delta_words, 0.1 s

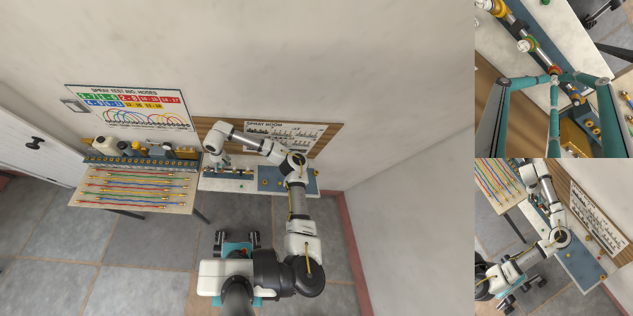R -101 876 415, 0 100 7, -96 2 -28, 14, tips 0 -13 199, 13 7 198, -11 7 199. Base. Camera 979, 0 88 47, 100 0 0

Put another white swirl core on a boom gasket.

R down 2 tipaway 0 close 13t501515495i478487490m520487491 B500500500
